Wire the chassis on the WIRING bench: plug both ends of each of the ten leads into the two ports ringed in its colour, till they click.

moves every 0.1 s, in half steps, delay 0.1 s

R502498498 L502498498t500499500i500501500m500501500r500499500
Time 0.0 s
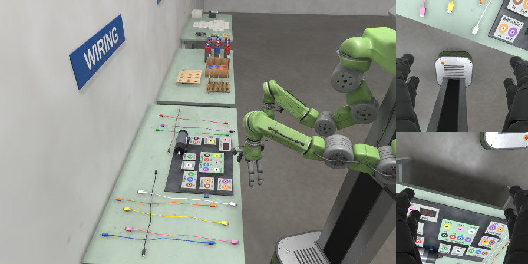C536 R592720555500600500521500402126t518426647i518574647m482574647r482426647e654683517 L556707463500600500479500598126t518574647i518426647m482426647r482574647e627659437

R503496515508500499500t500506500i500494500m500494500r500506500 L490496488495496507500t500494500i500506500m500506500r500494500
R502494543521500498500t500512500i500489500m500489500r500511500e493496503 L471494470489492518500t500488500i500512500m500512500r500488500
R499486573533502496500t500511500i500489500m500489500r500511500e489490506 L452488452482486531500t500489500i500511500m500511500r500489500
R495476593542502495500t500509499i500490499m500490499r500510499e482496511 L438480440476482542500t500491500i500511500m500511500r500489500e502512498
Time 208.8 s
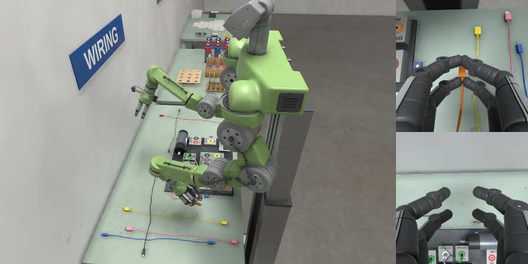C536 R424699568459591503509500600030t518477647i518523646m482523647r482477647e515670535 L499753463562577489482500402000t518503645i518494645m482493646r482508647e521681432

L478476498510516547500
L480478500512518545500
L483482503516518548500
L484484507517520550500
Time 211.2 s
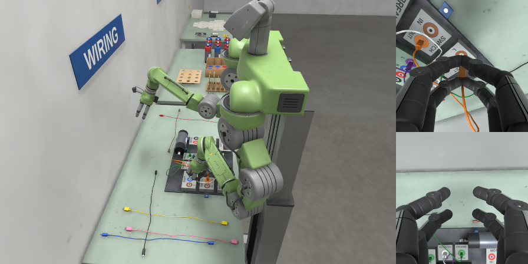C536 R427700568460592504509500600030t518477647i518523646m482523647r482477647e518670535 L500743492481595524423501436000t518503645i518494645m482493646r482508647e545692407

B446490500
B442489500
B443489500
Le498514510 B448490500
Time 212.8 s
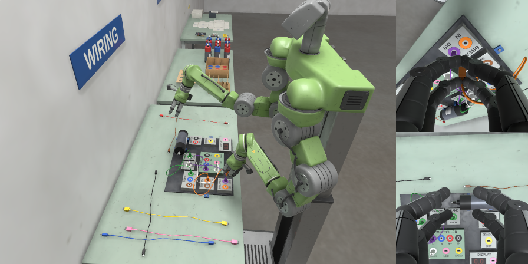C536 R469699572459591504509500600030t518477647i518523646m482523647r482477647e560670539 L542743496480595524423500436000t518503645i518494645m482493646r482508647e586695412

hold
hold
hold
L501538492
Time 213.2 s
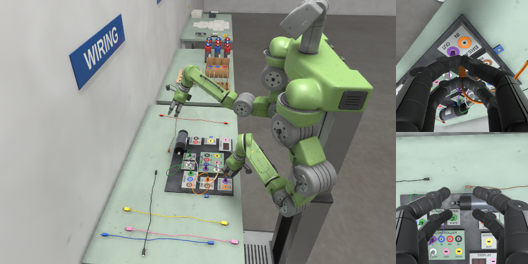C536 R468700572459591504509500600030t518477647i518523646m482523647r482477647e559670539 L541743496480595524423500436000t518503645i518494645m482493646r482508647e586695412

L498574487
L498574489
L499554494
L501536496
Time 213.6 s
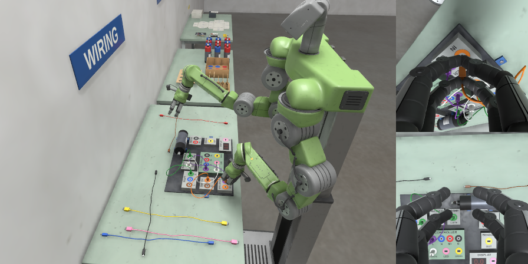C536 R469700572459591504509500600030t518477647i518523646m482523647r482477647e559670539 L541756495480595524423500436000t518503645i518494645m482493646r482508647e587697411

L500524498
L502516498
L504514499
L502510498
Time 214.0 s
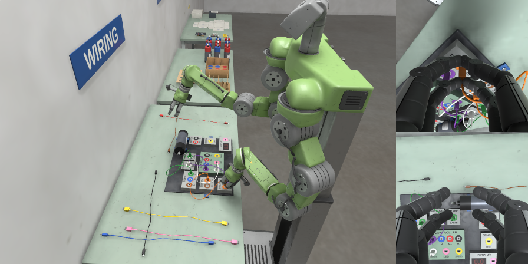C536 R469700572459591504509500600030t518477647i518523646m482523647r482477647e559670539 L540761494480595524423500436000t518503645i518494645m482493646r482509647e587698410

L503510496
hold
hold
hold
L500512498
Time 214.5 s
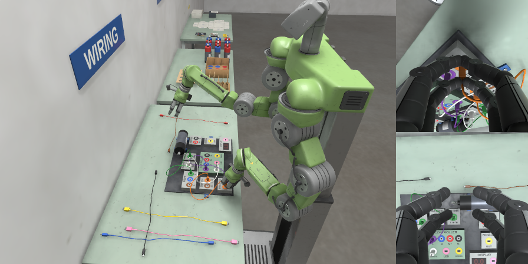C536 R469700572459591504509500600030t518477647i518523646m482523647r482477647e559670539 L541761494480595525423500436000t518503645i518494645m482493646r482509647e588698410

L500518498
L501520496
L503522494
L503526494
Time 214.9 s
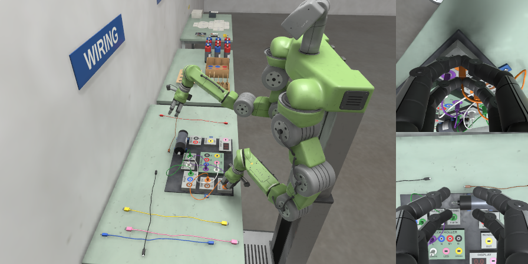C536 R469699572459591504509500600030t518477647i518523646m482523647r482477647e559670539 L540762495480595525423500436000t518503645i518494645m482493646r482509647e588698410

L501528496
hold
hold
L499514496
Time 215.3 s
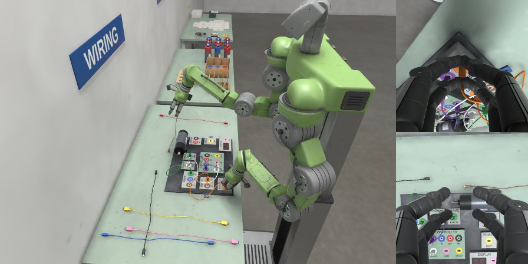C536 R469699572459591504509500600030t518477647i518523646m482523647r482477647e559670539 L541763495479594526423500436000t518503645i518494645m482493646r482508646e588698410

L498506498
L498504498
hold
hold
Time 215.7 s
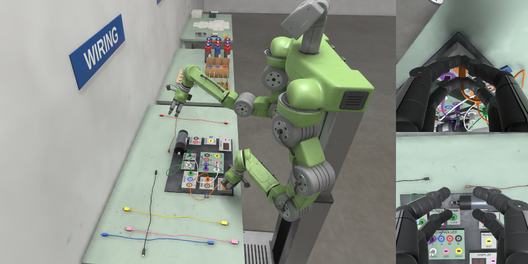C536 R469700572459591504509500600030t518477647i518523646m482523647r482477647e559670539 L541763495480595525423500436000t518503645i518494645m482493646r482508646e588698410

L500502498t500465471i500548454m500551451r500449451
L500500498500500500500t500473481i500539469m500542467r500457467
L500498500t500494495i500515491m500517490r500482490
Lt500509501i500494500m500495499r500503499
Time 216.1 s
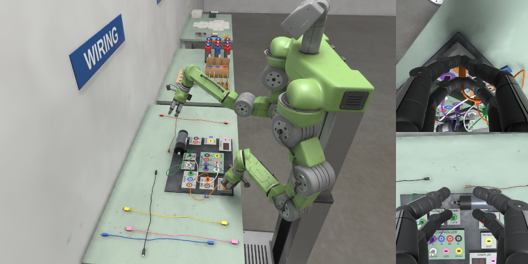C536 R469699572459591504509500600030t518477647i518523646m482523647r482477647e559670539 L541763494480595525423500436000t518503645i518494645m482493646r482508647e588698410

L500494500t500510501i500491501m500492500r500507500
L502490500i500491502m500492500r500507500
L502480498t500504501
L502470498m500498501r500502501
